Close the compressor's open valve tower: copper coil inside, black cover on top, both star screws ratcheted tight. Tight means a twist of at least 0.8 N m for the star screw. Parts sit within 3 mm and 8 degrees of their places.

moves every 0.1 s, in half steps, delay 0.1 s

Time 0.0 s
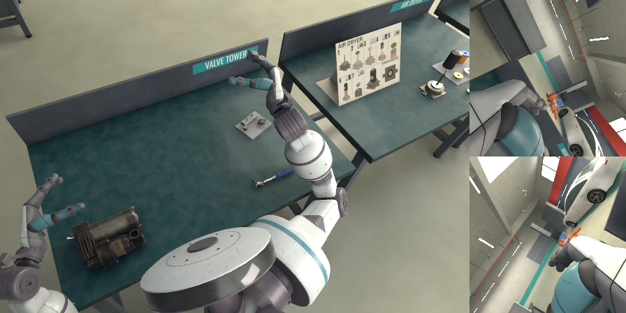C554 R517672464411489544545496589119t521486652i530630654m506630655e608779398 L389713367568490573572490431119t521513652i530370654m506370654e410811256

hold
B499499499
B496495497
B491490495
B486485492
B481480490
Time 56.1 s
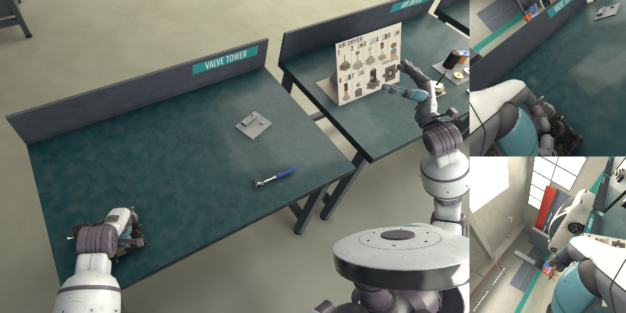C554 R643672460423489563564496577119t521486652i530630654m506630655e717779374 L425762356502600496514496401002t524460634i527430636m509445581e438712220

Lt500502499m500500507
Lt500499499m500500506
Lm500501505
Lt500499500
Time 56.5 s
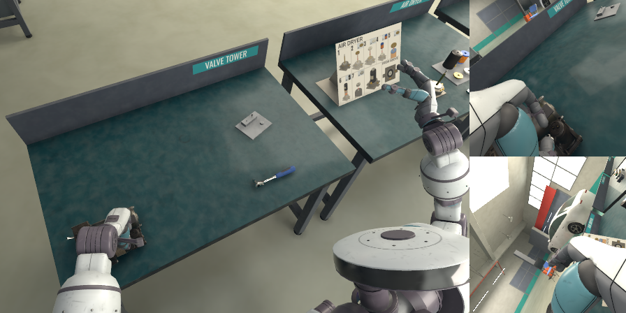C554 R643672460423489563564496577119t521486652i530630654m506630655e717779374 L425762356502600496514496401009t524463633i526422636m509445590e438712220

Lm500500502
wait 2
L500492500
L497476500
L489468499504500502500
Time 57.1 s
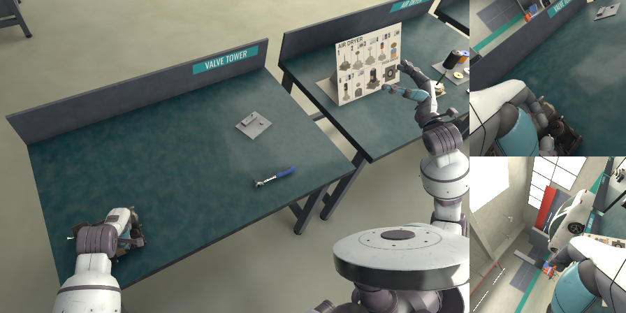C554 R643672460423489563564496577119t521486652i530630654m506630655e717779374 L425762356502600496514496401008t524462633i526421636m509446593e438712220

L479470496505500503500
L479480494505500503500
hold
hold
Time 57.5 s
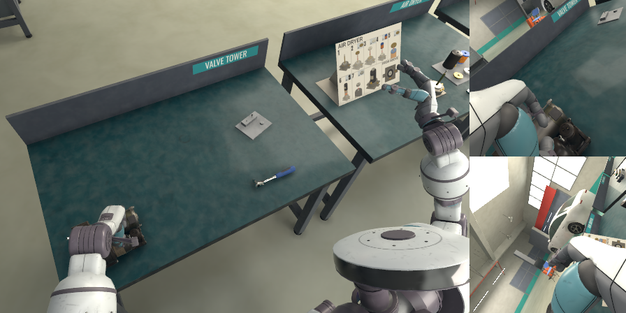C554 R643672459423489563564496577119t521486652i530630654m506630655e717779374 L422756356500600499514499401008t524462633i526421636m509446593e439711218

hold
L511498517
L524496532
L543500558
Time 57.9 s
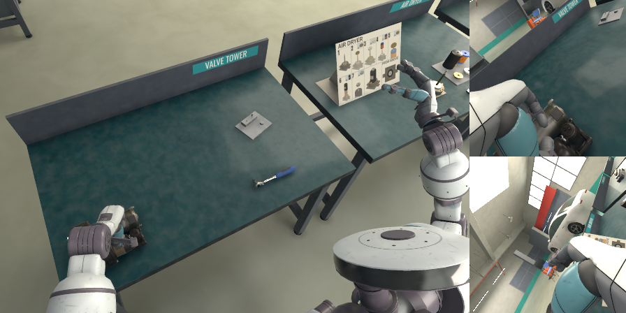C554 R643672459423489563564496577119t521486652i530630654m506630655e717779374 L422755357500600500514500401008t524462633i526421636m509446593e439711219

L555506577
L565510589e482506585
L566510590e484506588
L569508591e487506591
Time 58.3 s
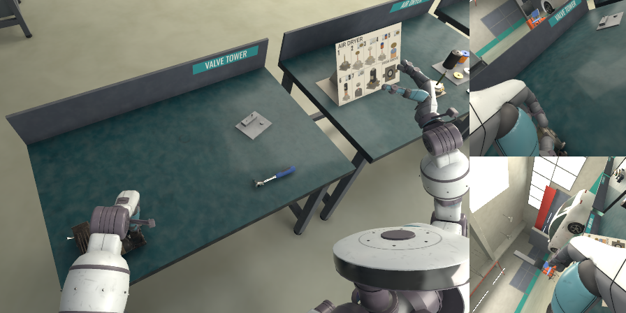C554 R643672460423489563564496577119t521486652i530630654m506630655e717779374 L433756372501600499514499401008t524462633i526421636m509446593e435713233

L568512589e491508593
L566510590e495508595
L566508590e499508597
L569510591e503510598
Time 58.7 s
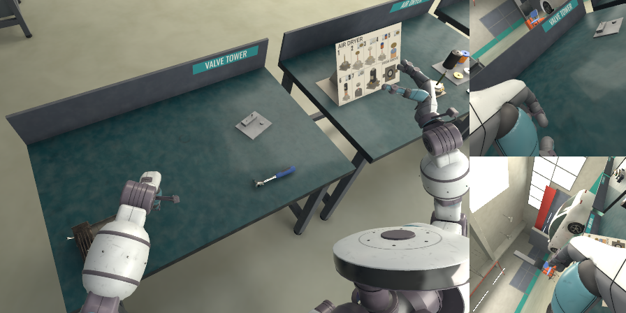C554 R643672460423489563564496577119t521486652i530630654m506630655e717779374 L447758391500600499514499401008t524462633i526421636m509446593e433715253

L569508591e508510602
L566510590e513508601
L566510590e517506600
L568510589e521506599
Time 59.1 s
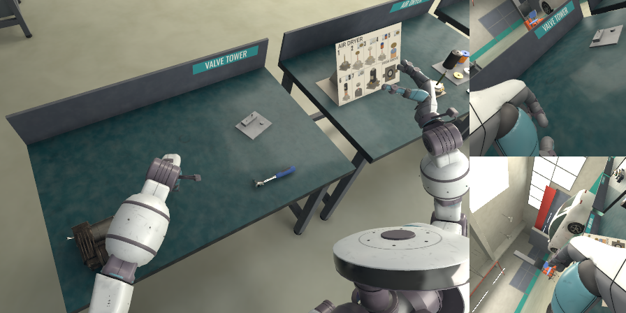C554 R643672460423489563564496577119t521486652i530630654m506630655e717779374 L462760410501600499514499401008t524462633i526421636m509446593e434717275

L569508591e526504598
L568510589e531504598
L566508590e537504599
L566508590e541506598
